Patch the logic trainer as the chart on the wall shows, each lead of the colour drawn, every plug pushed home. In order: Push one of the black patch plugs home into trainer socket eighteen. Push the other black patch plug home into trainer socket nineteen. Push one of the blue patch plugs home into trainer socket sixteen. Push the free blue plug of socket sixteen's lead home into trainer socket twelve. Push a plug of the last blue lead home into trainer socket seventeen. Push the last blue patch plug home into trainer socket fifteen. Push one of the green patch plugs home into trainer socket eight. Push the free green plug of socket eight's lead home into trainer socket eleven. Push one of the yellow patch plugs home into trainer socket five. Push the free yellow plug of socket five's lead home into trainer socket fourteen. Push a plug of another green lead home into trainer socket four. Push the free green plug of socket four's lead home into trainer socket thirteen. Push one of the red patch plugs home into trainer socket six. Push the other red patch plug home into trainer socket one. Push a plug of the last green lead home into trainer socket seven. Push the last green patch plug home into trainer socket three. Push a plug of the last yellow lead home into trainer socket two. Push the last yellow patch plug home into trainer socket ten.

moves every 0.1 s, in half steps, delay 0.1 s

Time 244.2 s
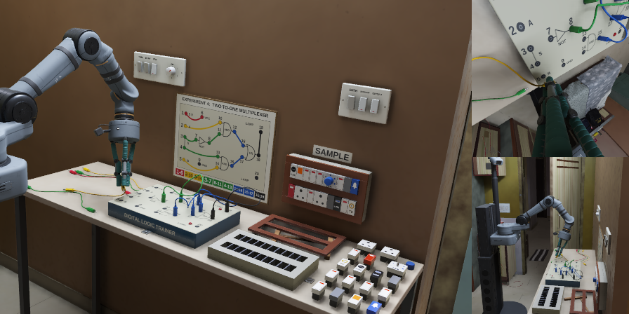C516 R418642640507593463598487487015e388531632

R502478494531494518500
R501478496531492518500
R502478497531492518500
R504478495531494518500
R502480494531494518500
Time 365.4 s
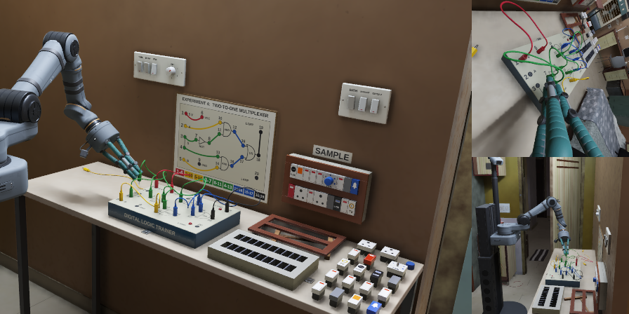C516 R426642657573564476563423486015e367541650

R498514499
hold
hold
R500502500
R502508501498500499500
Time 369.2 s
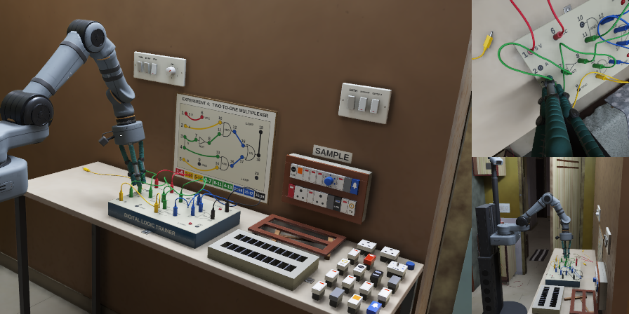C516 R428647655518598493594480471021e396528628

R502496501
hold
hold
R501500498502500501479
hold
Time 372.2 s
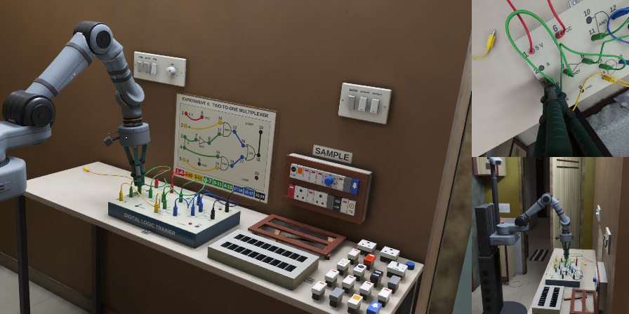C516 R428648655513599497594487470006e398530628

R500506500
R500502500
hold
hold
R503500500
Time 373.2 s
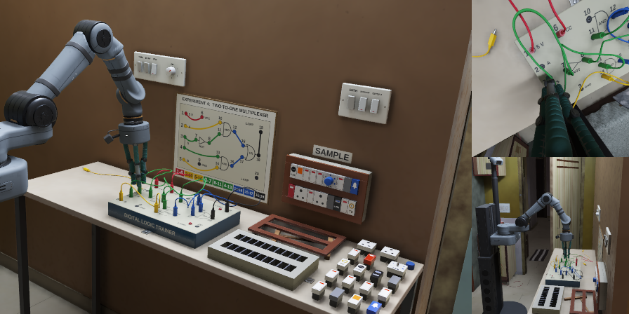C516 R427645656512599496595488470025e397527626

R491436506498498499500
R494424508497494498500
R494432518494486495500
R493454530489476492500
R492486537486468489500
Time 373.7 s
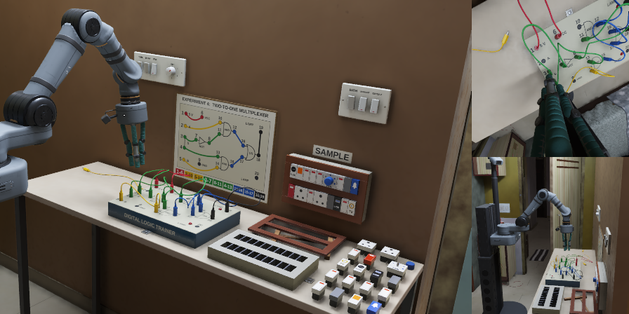C516 R425628659515599494596484478025e389521623

R494512538485466486500
R495522536485468486500
R495524536487468488500
R495524536487466488500
R494524538487466488500
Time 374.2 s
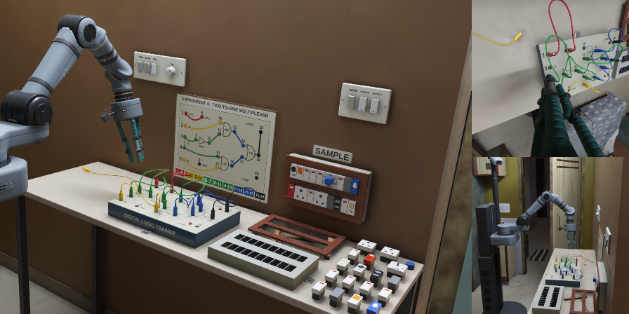C516 R424631669529595487595472511025e384528635

R496524539487468488500
R494524541488468486500
R494524541488466486500
R493524542487466488500
R493526542487468488500
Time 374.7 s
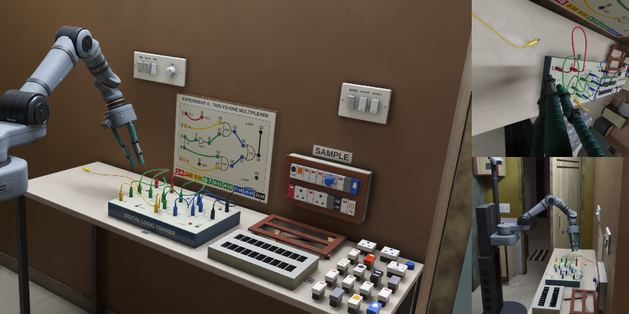C516 R423638680544589487583465544025e377538645

R495526544488468489500
R495526544488466489500
R494526545488466486500
R492532544488468486500
R492536544487468488500
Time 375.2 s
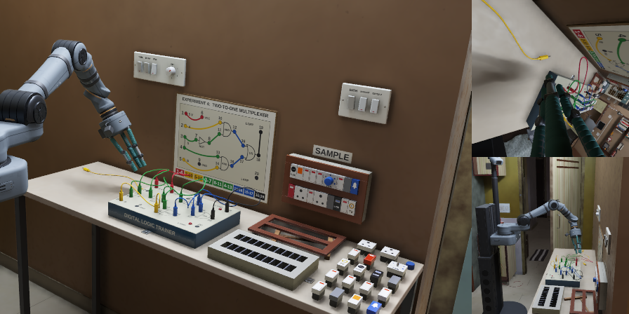C516 R421645692557582491561465571025e370550653

R492542537490470490500
R495542526492476491500
R497534518495484494500
R497522510497490498500
R498510506
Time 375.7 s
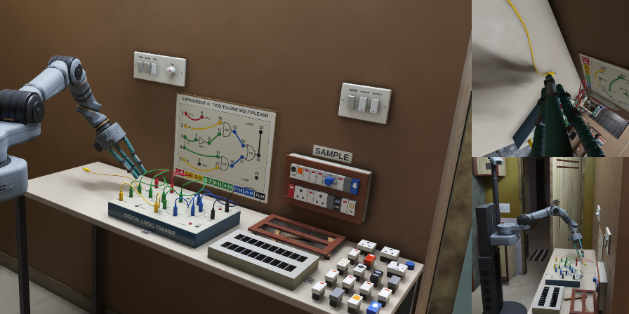C516 R420655700565576497541468585025e367561658

R500502500500498500500
R501500498
hold
hold
R508502499
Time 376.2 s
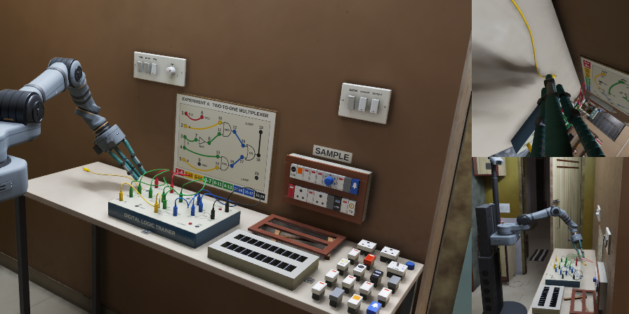C516 R420656700565576498540468586025e367561658

R520506497
R536514495
R548518493500498500500
R546520492
R535520494
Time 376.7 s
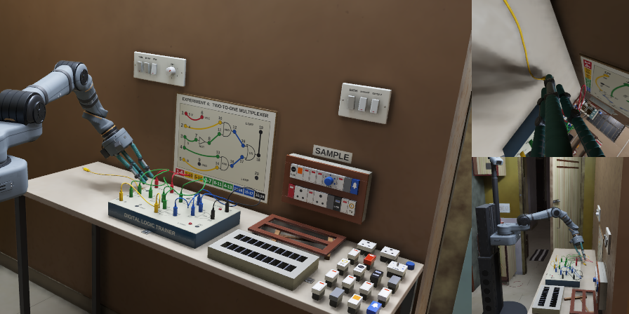C516 R428659699565576498540468586025e371563657

R521520496
R511522498
R503520500
R500516500501500498500
R500510500
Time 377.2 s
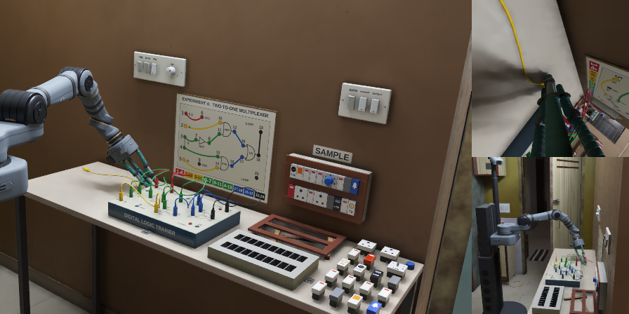C516 R432665698565576499539468586025e375568657

hold
R500502500500500500497
hold
hold
hold
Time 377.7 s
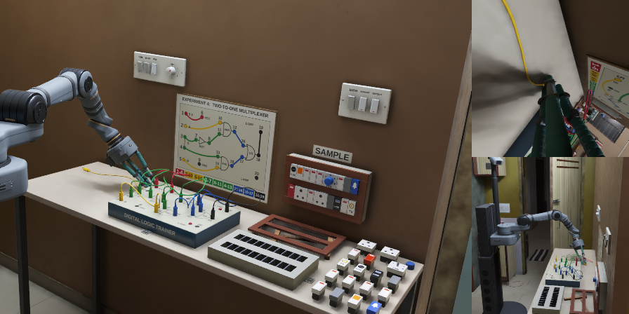C516 R432665698565576499539468586022e375568657

hold
R502502501
R502504501
R502504501500500500503
R502504501500500500503
R502504501500500500503
hold
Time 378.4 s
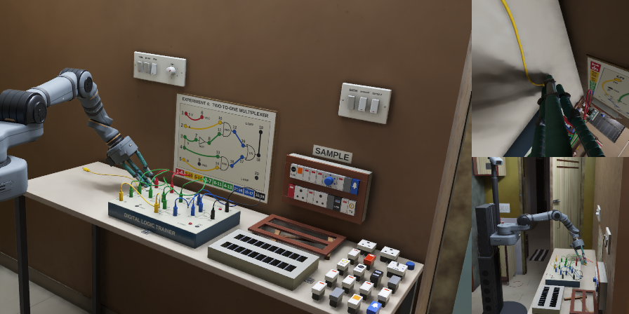C516 R432665698566576499539468586025e375569658

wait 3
R500506500500500500490
R500504500500500500490
R500504500499500502490
R500504500499500502479
hold
hold
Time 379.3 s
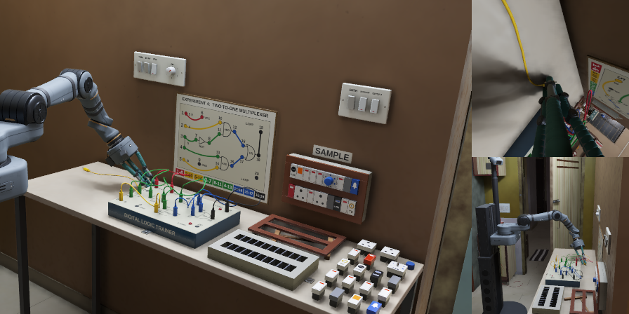C516 R432665698565576498539468586016e375569658

hold
hold
hold
R501502498500500500500
hold
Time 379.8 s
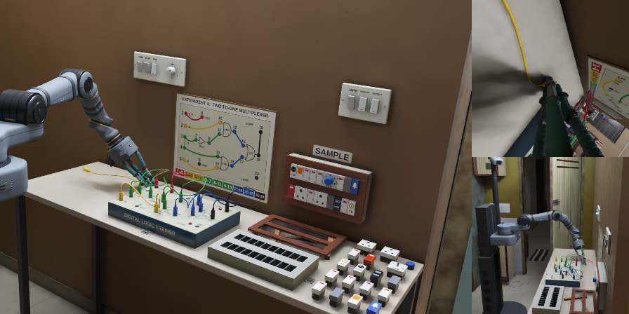C516 R432666698565576499539468586015e375569658

hold
R500492500
R501480498502500501500
R503466500504502505500
R502458497504506511500
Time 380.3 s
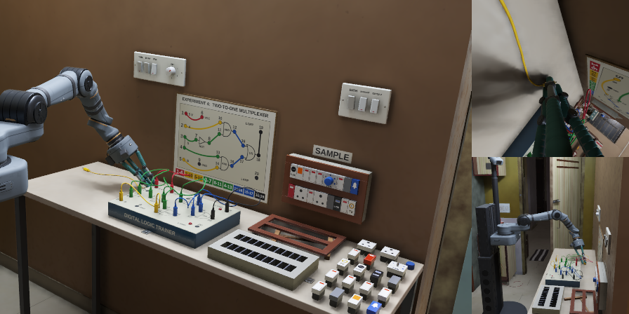C516 R432663697565576499540468586015e376564657

R503458492507510520500
R504462488512512527500
R505460486514512531500
R504458488513514532500
R506458489513514532500
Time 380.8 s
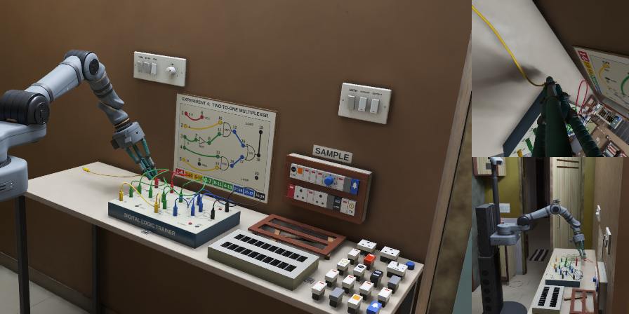C516 R433651695547588502554469578015e385549649

R506460489513514532500
R507460488513514532500
R505460486513514532500
R504462485513514532500
R505466484514514531500
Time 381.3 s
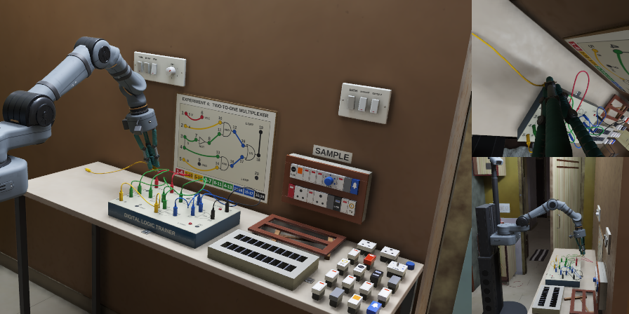C516 R434642692523597508570478567015e395541640

R504470481516514532500
R502472477515514534500
R505476474513514532500
R504480471513514532500
R503484470515512534500
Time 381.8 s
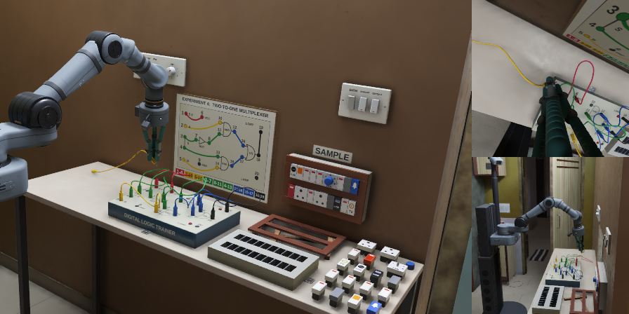C516 R435633686497598520583492555015e407536628

R502486467515512534500
R503490462514514531500
R504494461514514531500
R504494461513514532500
R506494459513514532500
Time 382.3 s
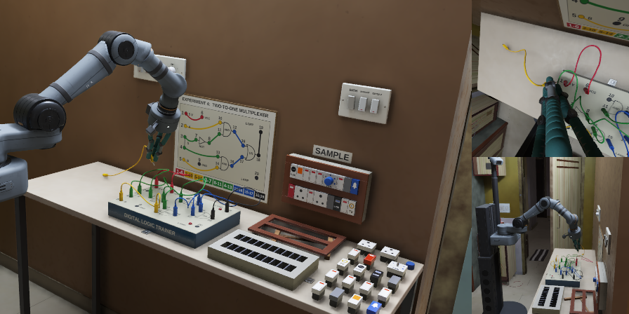C516 R435630676472589535589510544015e419535615

R504494458513514532500
R503494460514514531500
R503502462513512530500
R505512466512512527500
R504534475510508520500
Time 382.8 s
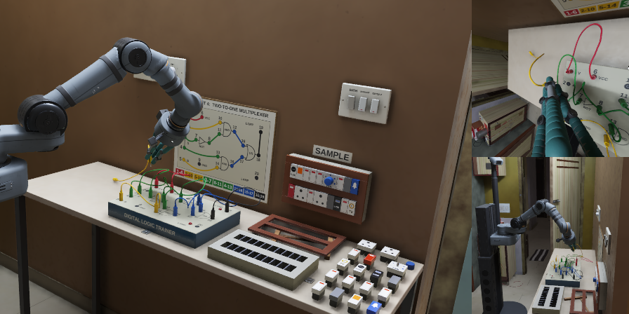C516 R436629665453571552588533534015e434540601

R502552484505506514500
R502562491
R501560496
R500546500
R500530500
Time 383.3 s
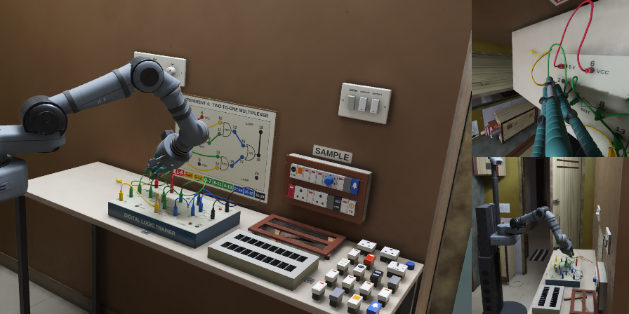C516 R437642661449565556586540532015e441550601

R500514500
R500504500500500500500
hold
hold
R497504498
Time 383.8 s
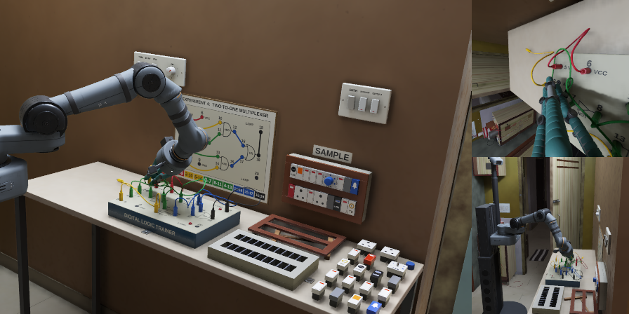C516 R437646662449565556586540532015e441553602

R495510496502500501500
R495514496
R495514496
R497514498499500502500
R498512499
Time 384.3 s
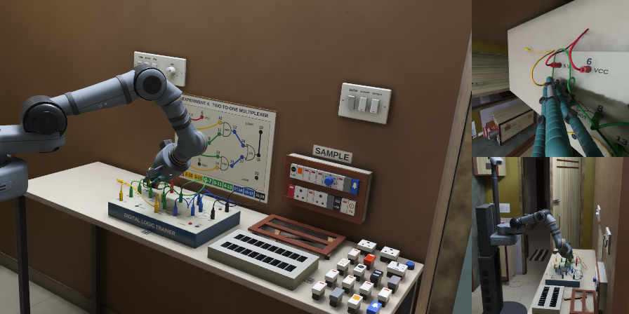C516 R436649661448564557586540532015e442556602

R500510500
R500508500
R500506500
hold
hold
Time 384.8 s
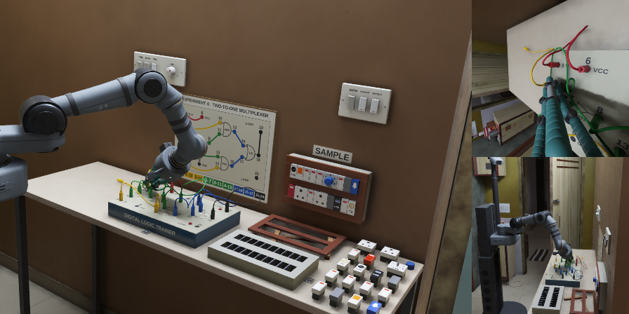C516 R436650661448564557585541532015e443557602

R500504500497500498500
R500506500495500494500
R500506500488500489500
R500508500484500485500
R500508500482500484500
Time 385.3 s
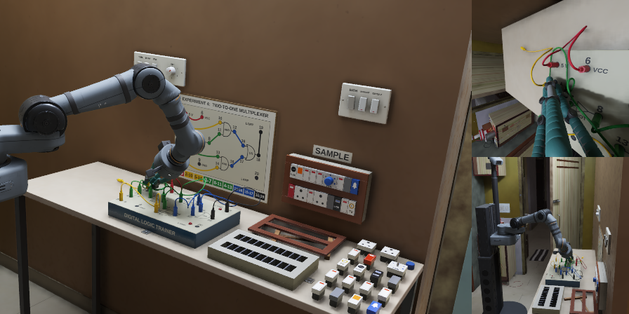C516 R436651661452570553588537530015e440552604

R501508498482500484500
R501508498485498486500
R501508498490498490500
R502510497494500495500
R502510497
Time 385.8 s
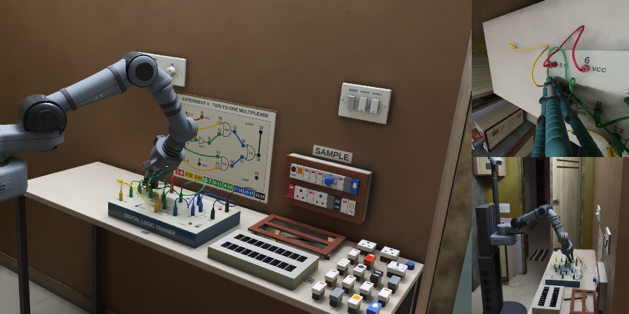C516 R435651661459579545591532527015e435547608

R502506497
R502502497495500496510
R501500498492500494506
R498496499489500492500
R497496500484498485500
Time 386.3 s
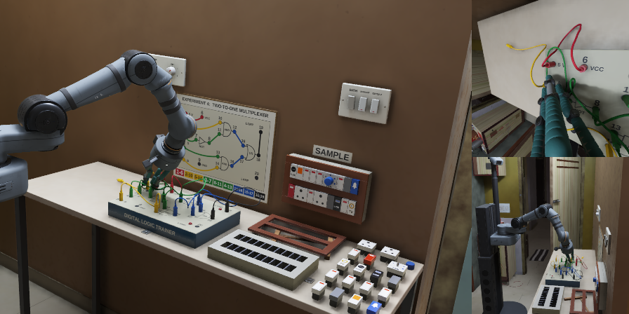C516 R436651661462583541592530525021e433545609

R496494502478498479500
R495494504475500476500
R494492505472500477500
R495490506474498475500
R497490508474496475500
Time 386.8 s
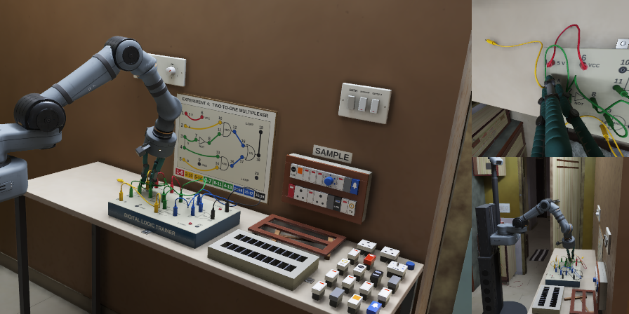C516 R435649662480596521597515521021e419536618

R495490506474498475500
R495492506475498476500
R496492505480498480500
R499494502484500485500
R502496501
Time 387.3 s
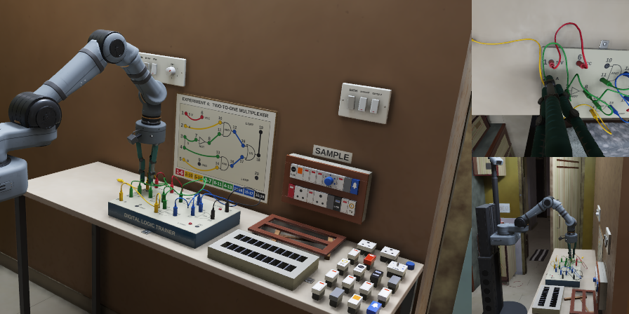C516 R434646663499600501598500521021e407535627

R500500500497500498500
hold
R500500500500500500479
R500500500
R500502500
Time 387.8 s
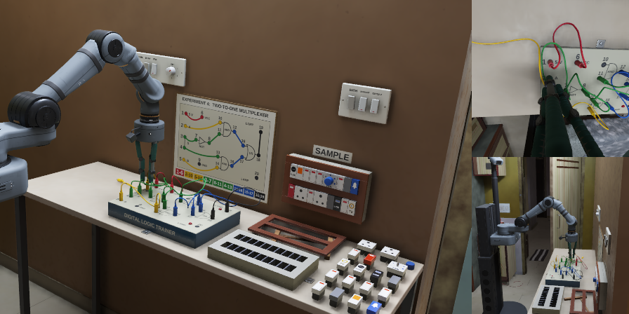C516 R434646663500600499598500521016e407535628

hold
hold
hold
hold
hold
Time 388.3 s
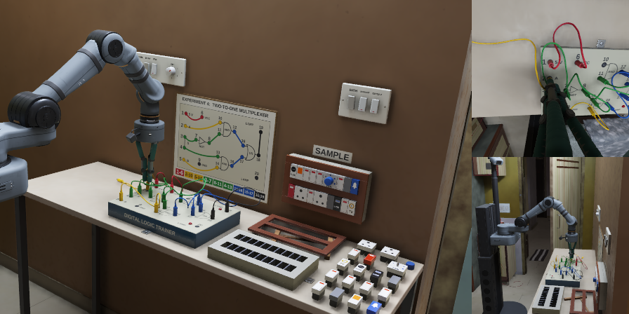C516 R434646663500600499598500521005e407535628

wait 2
R500502500
hold
R500504500
R500510500
R500518500
R500524500
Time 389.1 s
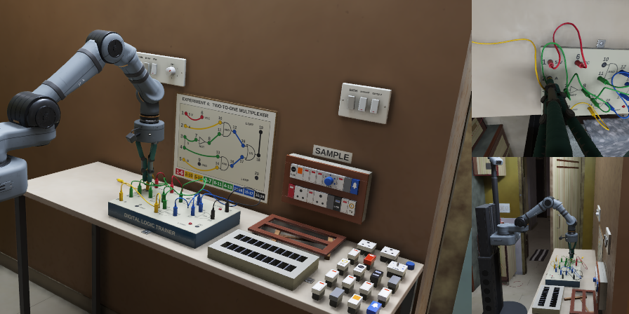C516 R434647663501600500598499521005e407535628

R500530500
R500532500
R500534500
R500540500
R500546500
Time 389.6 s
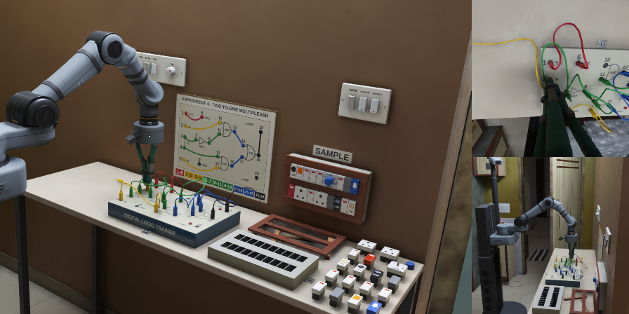C516 R434648663501600501598499521005e407536628

hold
R500544500
hold
hold
R500524500
R500510500496498502516
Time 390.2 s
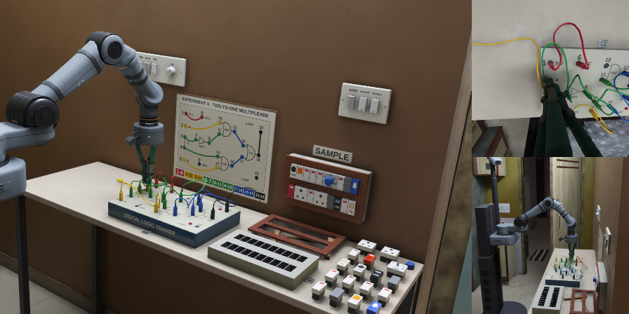C516 R434649663501600501598499521006e407537628

R500504500
R500502500
hold
hold
R500500500
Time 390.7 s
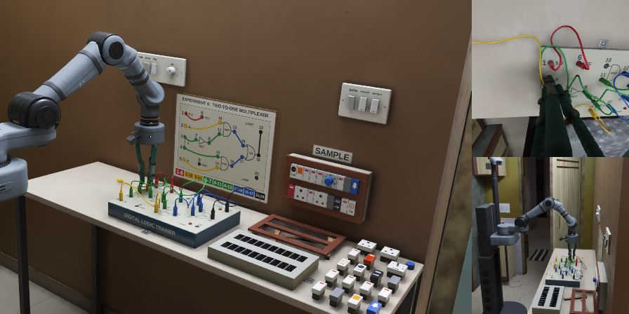C516 R434649663500600499598500522022e407537628

R500498500
R501490498
R502480497
R504470495500500500503
R505458496500500500503
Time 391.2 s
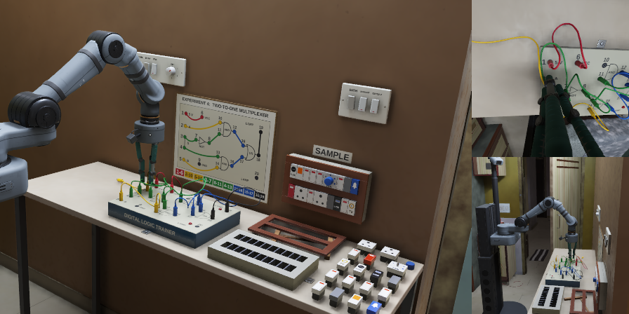C516 R434646663500600499598500522022e406534627

R500442500502502501500
R494430508500504503500
R484432521501512508500
R475444534503520512500
R472476541505526516500
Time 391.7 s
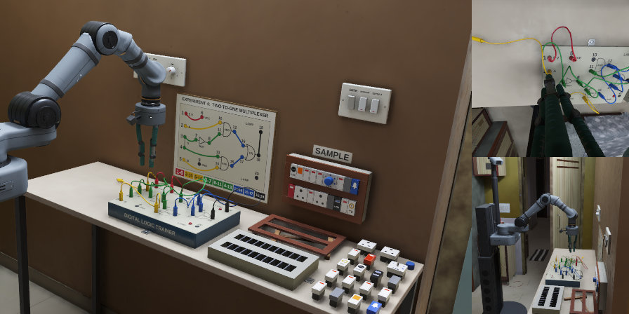C516 R433629666497600501599503515025e403529623

R472508544506530519500
R473524542506532519500
R473526542506532519500
R472524544507530518500
R471524546507530518500
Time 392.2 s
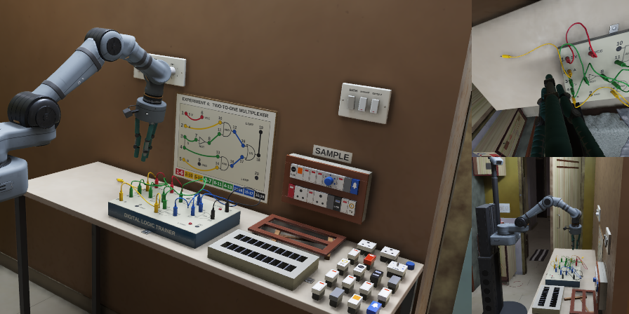C516 R425631677481598509597520487025e407536628

R471526546508530519500
R471526546508530519500
R472526547507530518500
R471526548507530518500
R470526550507532518500
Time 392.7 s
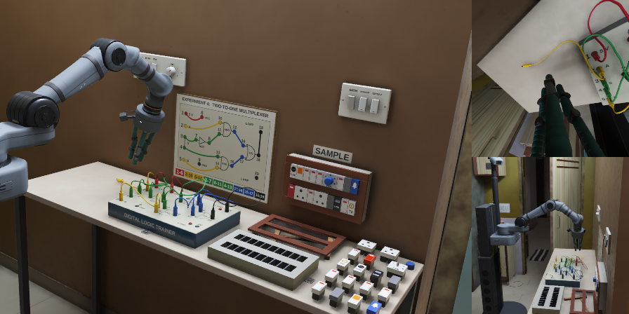C516 R418638689470593520587535465025e408542632

R470528550508532516500
R468532549508530516500
R471536546507530518500
R476542539506526515500
R482544531504522511500
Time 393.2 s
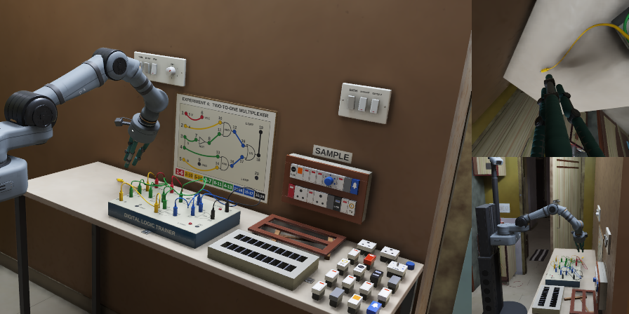C516 R409647703463585536564552443025e408551638

R488536519504516508500
R494524511502508504500
R498512503502504501500
R498502503
R499498502500500500500
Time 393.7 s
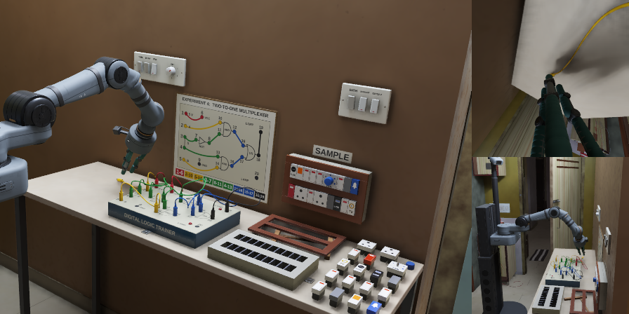C516 R406654707462582542555557438025e408555640

R500500500
hold
hold
R495504504
R488510509498498499500
